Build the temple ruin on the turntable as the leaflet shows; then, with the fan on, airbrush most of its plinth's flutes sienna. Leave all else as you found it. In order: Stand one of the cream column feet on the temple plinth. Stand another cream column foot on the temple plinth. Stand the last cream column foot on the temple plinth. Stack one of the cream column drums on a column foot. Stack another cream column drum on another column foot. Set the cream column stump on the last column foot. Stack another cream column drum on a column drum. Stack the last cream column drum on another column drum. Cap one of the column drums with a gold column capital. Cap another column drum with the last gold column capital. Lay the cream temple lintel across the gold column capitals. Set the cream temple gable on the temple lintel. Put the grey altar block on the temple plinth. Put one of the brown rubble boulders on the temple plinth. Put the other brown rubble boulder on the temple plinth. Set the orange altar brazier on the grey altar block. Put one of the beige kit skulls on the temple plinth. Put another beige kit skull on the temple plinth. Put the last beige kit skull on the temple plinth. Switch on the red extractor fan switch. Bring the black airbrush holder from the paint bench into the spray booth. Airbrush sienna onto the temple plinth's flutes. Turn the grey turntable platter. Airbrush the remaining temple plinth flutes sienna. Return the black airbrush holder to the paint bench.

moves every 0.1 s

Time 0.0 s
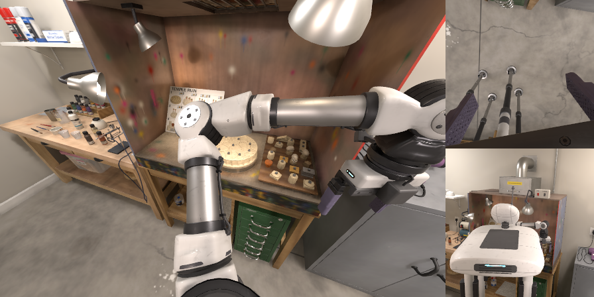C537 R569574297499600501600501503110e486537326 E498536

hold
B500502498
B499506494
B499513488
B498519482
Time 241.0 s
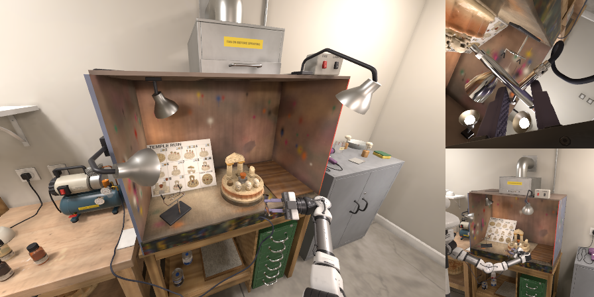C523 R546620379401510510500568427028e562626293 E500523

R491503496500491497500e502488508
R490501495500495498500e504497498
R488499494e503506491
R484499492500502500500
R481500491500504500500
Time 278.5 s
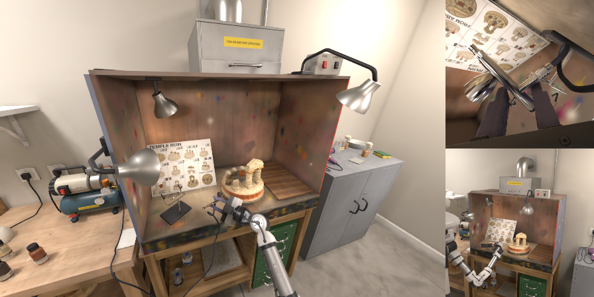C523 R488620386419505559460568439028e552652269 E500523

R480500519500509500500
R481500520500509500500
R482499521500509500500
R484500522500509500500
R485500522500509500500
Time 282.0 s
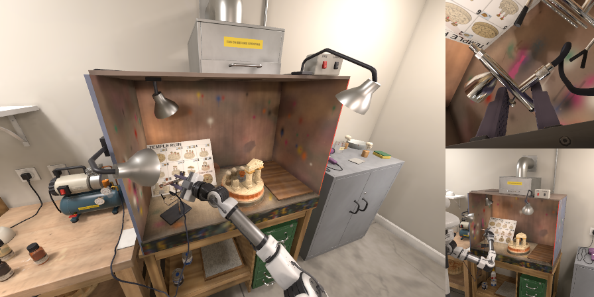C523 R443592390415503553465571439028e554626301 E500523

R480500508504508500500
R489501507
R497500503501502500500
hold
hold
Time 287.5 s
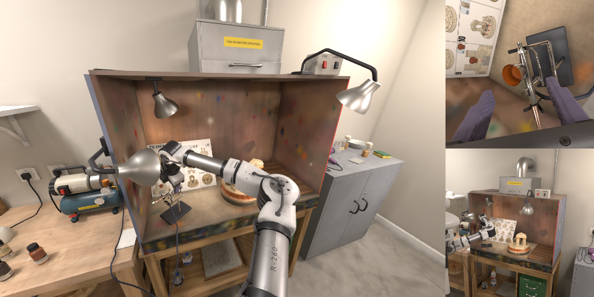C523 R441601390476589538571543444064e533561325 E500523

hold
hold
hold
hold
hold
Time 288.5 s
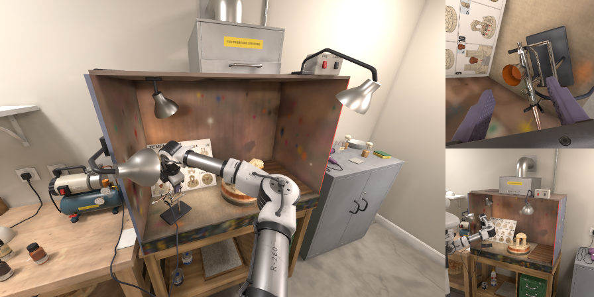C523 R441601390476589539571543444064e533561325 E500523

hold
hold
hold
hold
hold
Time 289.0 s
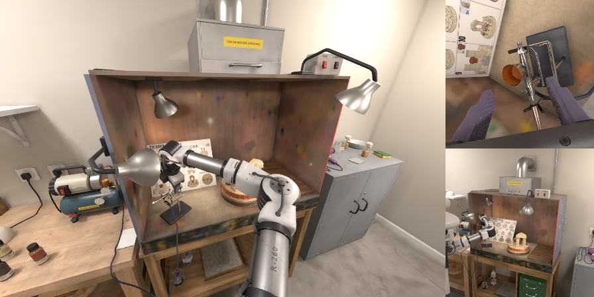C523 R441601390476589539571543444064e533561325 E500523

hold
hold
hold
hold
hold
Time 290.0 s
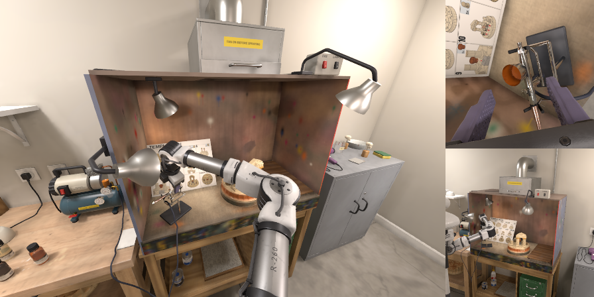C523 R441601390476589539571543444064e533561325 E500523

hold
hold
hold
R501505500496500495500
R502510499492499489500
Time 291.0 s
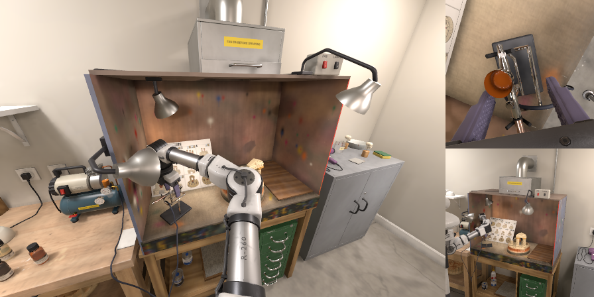C523 R442611389508599514580502440064e513559330 E500523

R501525499498500497500
R500523500
R500516500500500500460
R500508500500500500460
R500502500500500500460
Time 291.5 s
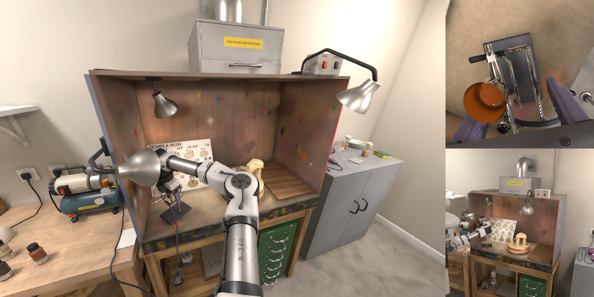C523 R442620388509599513580501440064e512563331 E500523

hold
hold
R500500500501500500460
R500500500500500500490
R500500500500500500490
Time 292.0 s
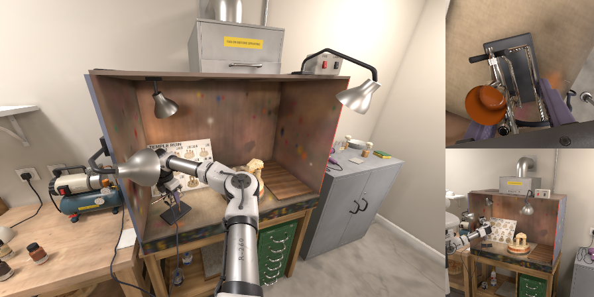C523 R442620388509599513580501440047e512563331 E500523

R500500500500500500490
hold
hold
hold
hold
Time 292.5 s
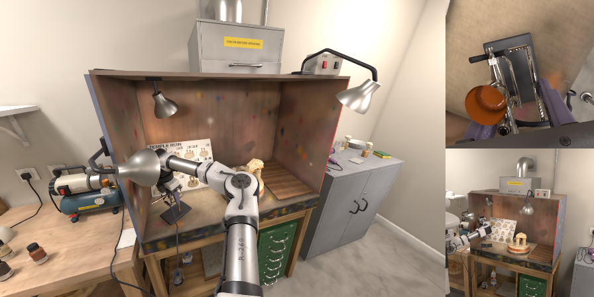C523 R442620388509599514580501440047e512563331 E500523

R501491500
R505483500
R516481499
R528484497500499500500
R539490496
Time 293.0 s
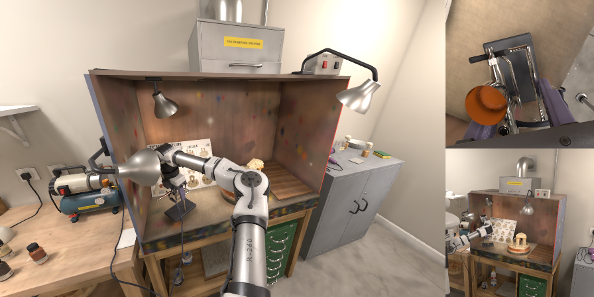C524 R451614388509599513581500441047e518560329 E500523

R545494495500499500500
R546496490499498500500
R544495483
R539495475
R534495468
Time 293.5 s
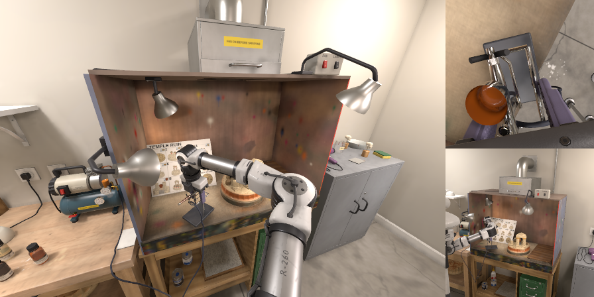C524 R474613378509599512582500443047e540558320 E500523

R527495462
R523495458
R520496456
R518499456e529501475
R516506457500499500500e527505476
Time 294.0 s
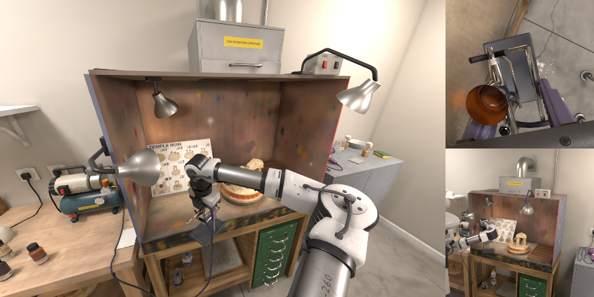C523 R486613355509599513582500443047e558556306 E500523

R512514459e523506479
R506525466499499501500e516509486
R498534473499498501500
R488537479500496500500
R477534481500495500500
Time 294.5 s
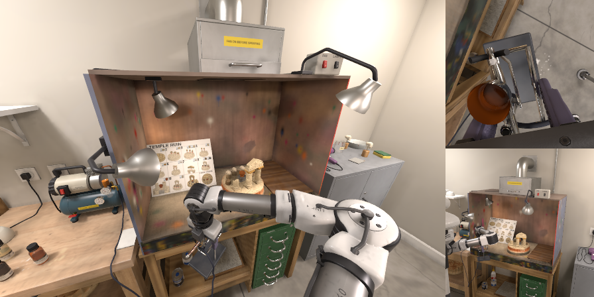C524 R485630340508599513585500447047e565561301 E500523

R468528482500494500500
R463523484500493500500
R460518485500492500500
R458514486500493500500
R456510485500493500500
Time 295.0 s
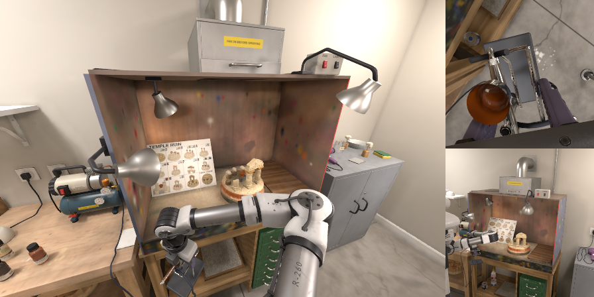C524 R464642332507599514591499458047e550567316 E500523

R455506485500493500500
R455502485500493500500
R454498486500492501500e457508521
R454495486500492501500e457507518
R454494486500493500500e454502515
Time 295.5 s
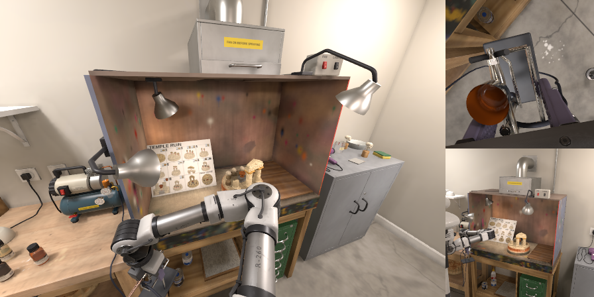C524 R439644324505599514596499471047e526571329 E500523

R454493486500493500500e451498511
R454493486500493501500
R455493486501493501500
R458493487501493500500
R467494489500495500500
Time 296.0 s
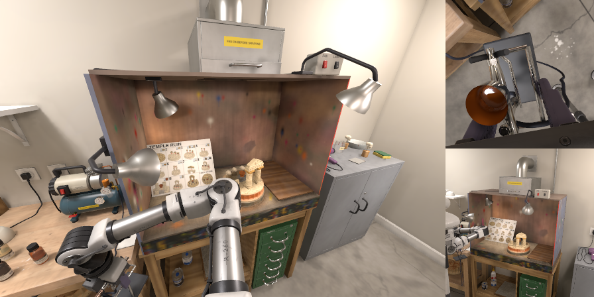C523 R415641317504599515599499484047e500570334 E500523

R477495493500497501500
R489496497500498501500
R497497499
hold
hold
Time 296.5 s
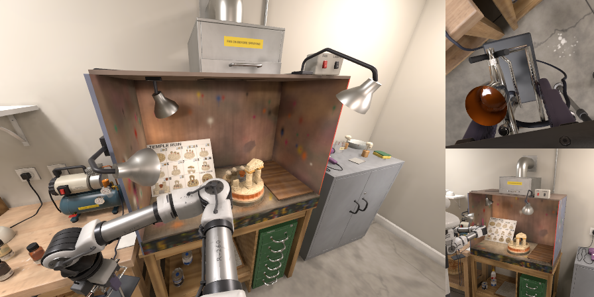C523 R410640316502599514599500486047e494570333 E500523

hold
hold
hold
hold
hold
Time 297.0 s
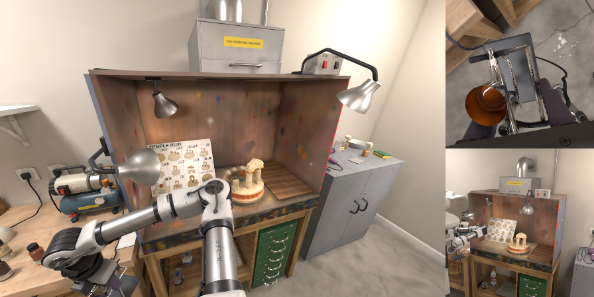C523 R410640316502599514599500486047e494570333 E500523

hold
R503497501 B500501502
R505497502501501500500 B500502503
R507498503 B500503504
R509498503500501500500 B499504506
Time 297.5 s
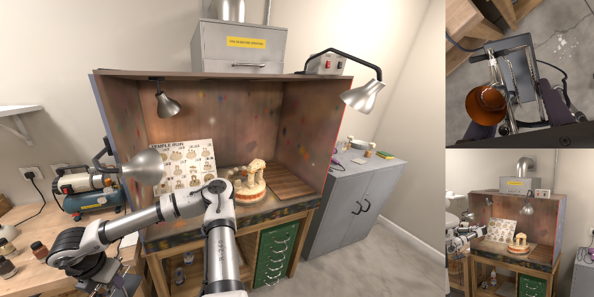C523 R412640317503599515599500485047e496570334 E500523

R512497504500502500500 B499505508
R514497505500502500500 B499506509
R516498506500502500500 B500507510
R518498507500502500500 B500507511
R520497507500502500500 B499508513
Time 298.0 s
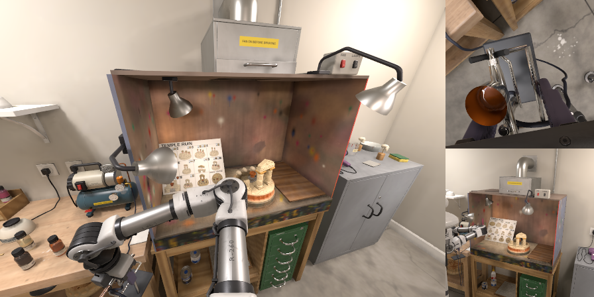C524 R421640320503599515598499482047e505569333 E500523

R522497508500503500500 B498509514
R524497508501503500500 B499510515
R526498509501503500500 B499511516
R528498509500503500500 B499512517
R529497508500504500500 B498512518
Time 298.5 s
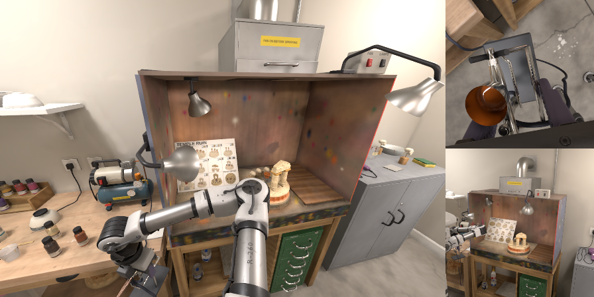C524 R436640325504599515597499476047e521568331 E500523

R531497509500504500500 B498512520
R533497509500504500500e535503489 B498513521
R534498509500504500500e536503487 B499514521
R535498508500504500500e536499484 B499514521
R537498508500505500500e536497481 B498515522
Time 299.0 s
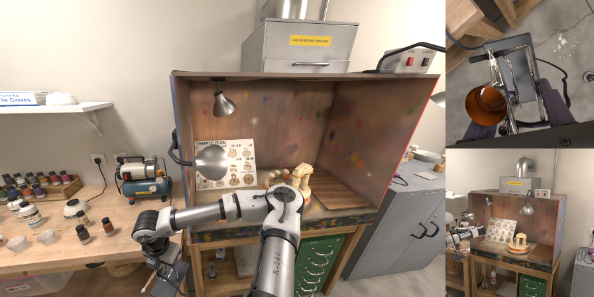C524 R455641330505599514595499468047e541569323 E500523

R538497508500505500500e536497479 B498515523
R538497507501504500500e535498477 B498515524
R539498507501505500500e536496474 B498515524
R540498506500505500500 B498516524
R541497505500505500500 B498516524
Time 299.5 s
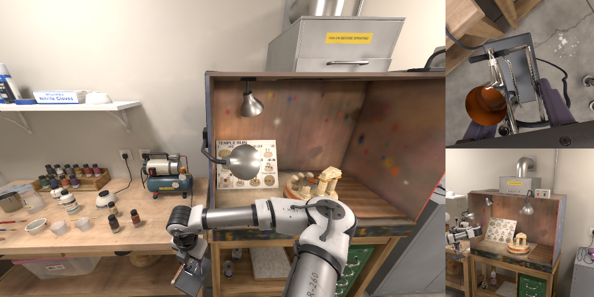C523 R476640333506599514592500460047e560568310 E500523

R540497504500505500500 B498516525
R541498504500505500500 B498516525
R541498503500505500500 B498516524
R541497502500505500500 B498516524
R540497501500505500500 B498516524
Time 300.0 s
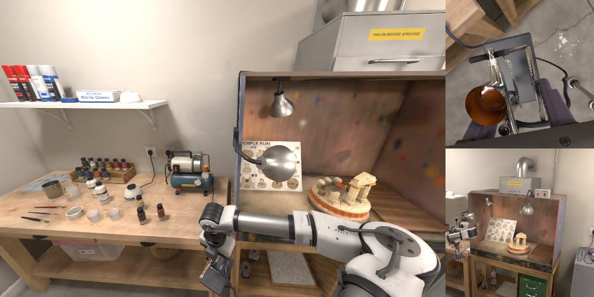C524 R499640335507599513588500452047e575567291 E500523

R540498501501504500500 B498516524
R539498501501504499500 B498515523
R538497499500505499500 B498515523
R538497499500505500500 B499515523
R536498498500504500500e512505468 B499514522
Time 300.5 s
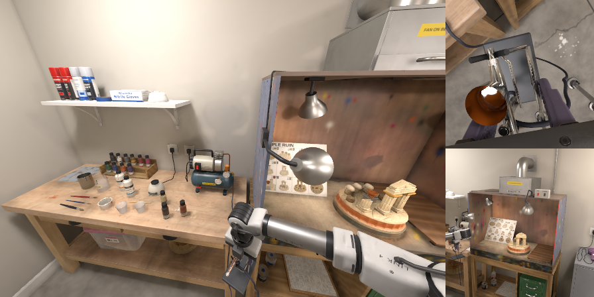C523 R520640335509599512583499445047e584566272 E500523

R535498498500504500500e510503469 B498514521
R534497498500504500500 B498513520
R532497497501504500500 B499513519
R530498496501504500500 B499512518
R529498496500504500500 B499511517
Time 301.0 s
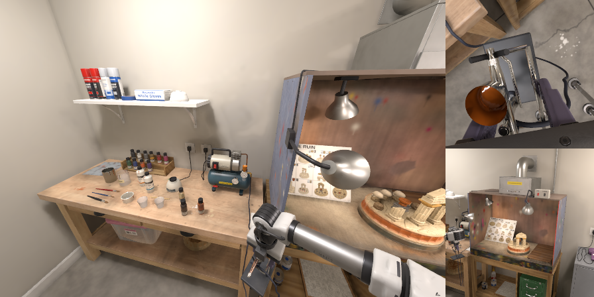C524 R538640333510599512579500439047e588567257 E500523

R527497496500503500500 B498510517
R525497497500503500500 B498510516
R522498497500503500500 B499510514
R520498497 B500509512
R519498497501502500500 B499507511
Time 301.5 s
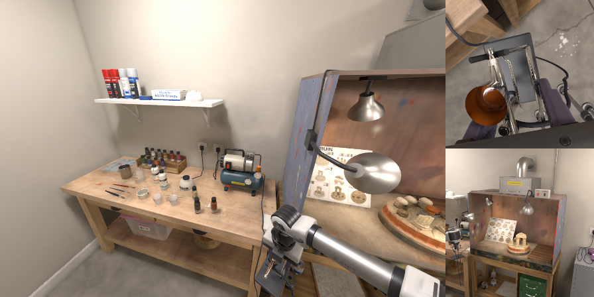C524 R550640331510599511576499435047e588567247 E500523

R517497497501502500500 B499506510
R514497496500502500500 B499506509
R511497497 B500505507
R509498498500501500500 B500504506
R507498499 B500503505
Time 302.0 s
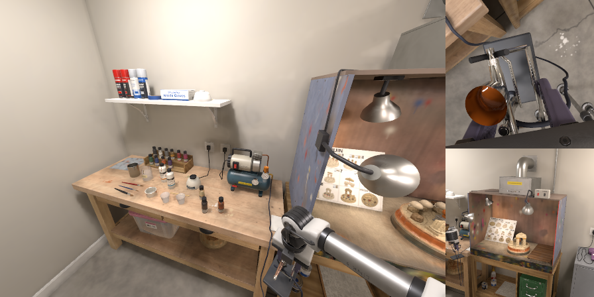C524 R557640330510599511574500433047e588567243 E500523

R505498499
hold
R501497499500501500500
hold
hold
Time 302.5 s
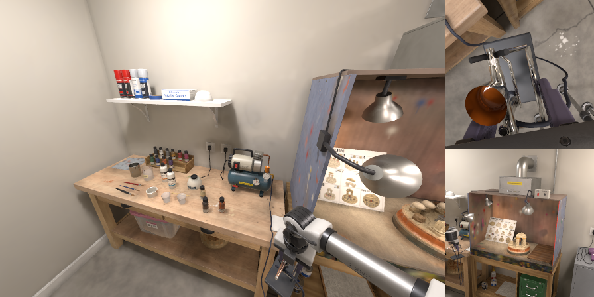C523 R558640330510599510574499432047e587567242 E500523

hold
hold
hold
hold
hold
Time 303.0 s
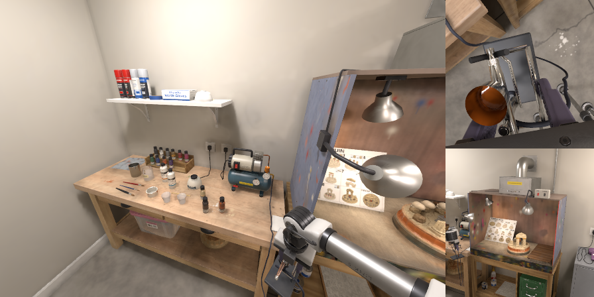C523 R558640330510599510574499432047e587567242 E500523

hold
hold
hold
hold
hold
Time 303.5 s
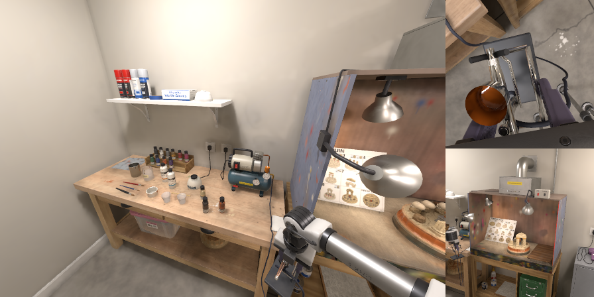C523 R558640330510599510574499432047e587567242 E500523

hold
hold
hold
hold
hold
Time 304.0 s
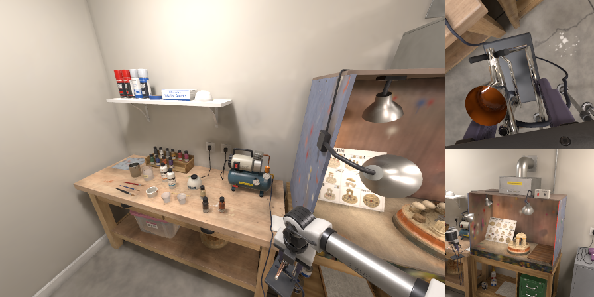C523 R558640330510599510574499432047e587567242 E500523

hold
hold
hold
hold
hold
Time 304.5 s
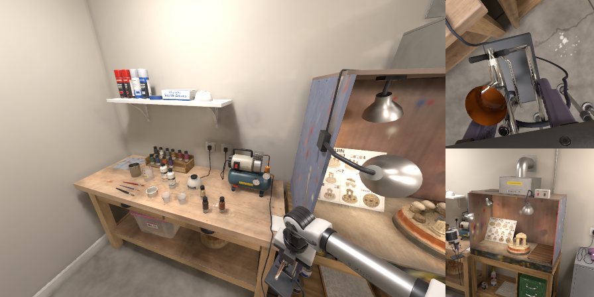C523 R558640330510599510574499432047e587567242 E500523

hold
hold
hold
hold
hold
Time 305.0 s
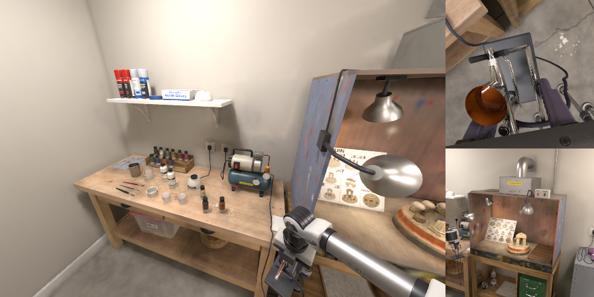C523 R558640330510599510574499432047e587567242 E500523

hold
hold
hold
hold
hold
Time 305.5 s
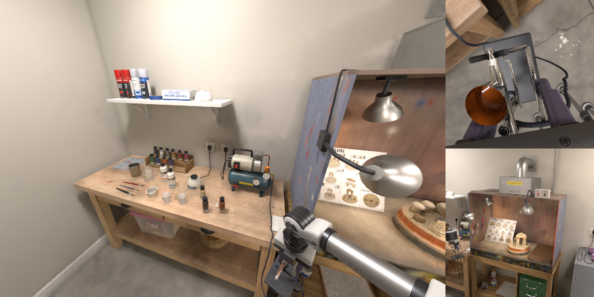C523 R558640330510599510574499432047e587567242 E500523

hold
hold
hold
hold
hold
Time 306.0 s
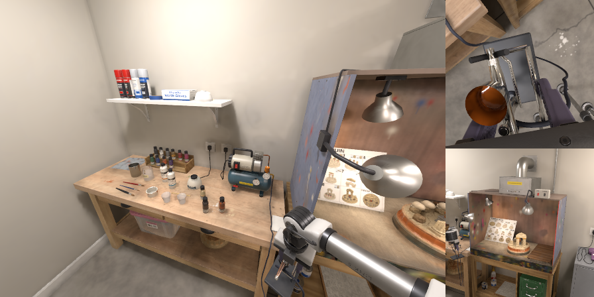C523 R558640330510599510574499432047e587567242 E500523

hold
hold
hold
hold
hold
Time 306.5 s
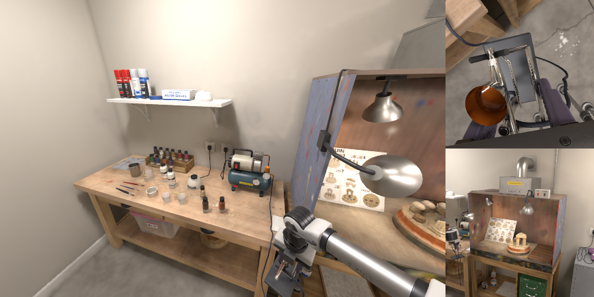C523 R558640330510599510574499432047e587567242 E500523

hold
R493496506500498500500
R484494514500496500500
R475492522501495500500
R469491527501493500500
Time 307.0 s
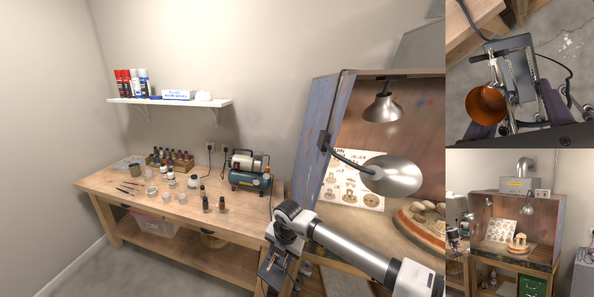C524 R550639337510599511578499437047e587567250 E500523

R466491529501492500500
R466491530501492500500
R469491533501492500500
R473492536501492500500
R480494538501493500500
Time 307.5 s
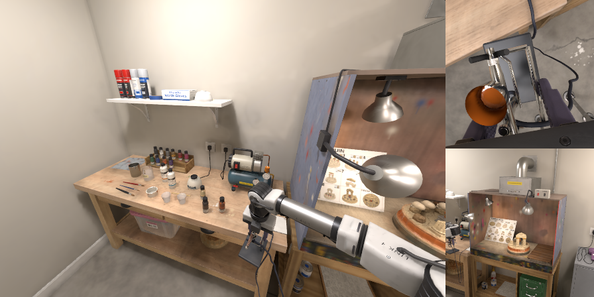C524 R533635356508599513586500450047e582566273 E500523

R487495539501493500500
R494497540501494500500
R500498541501494500500
R504499541501495500500
R507499541501495500500
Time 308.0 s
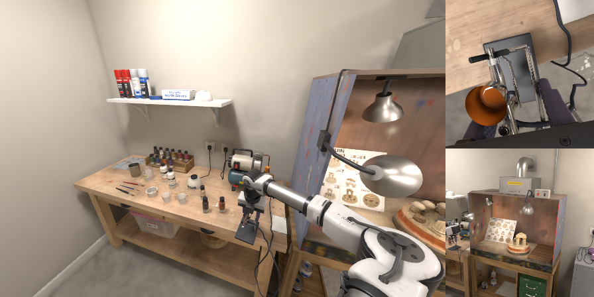C524 R532635378506599514591500459047e575569291 E500523

R508499540501495500500
R509500540501495500500
R508500538501495500500
R507500533501495500500
R505504522
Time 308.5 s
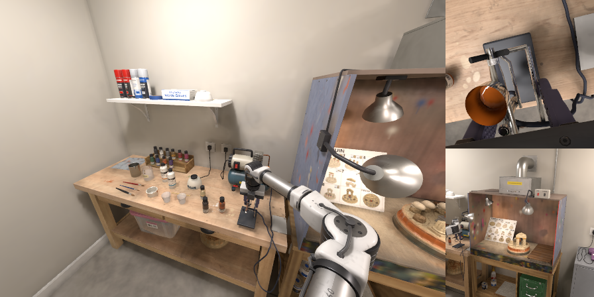C524 R536637398505599515595501468047e566573304 E500523

R504509512
R502510504
R501507501500500500500
R500503499
hold
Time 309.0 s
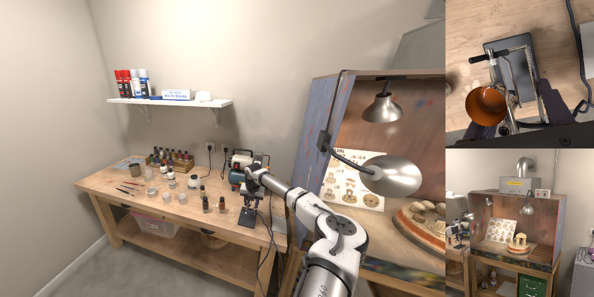C523 R537641400505599516595500468047e564576307 E500523

R500503499
hold
R500505499499500500517
hold
hold
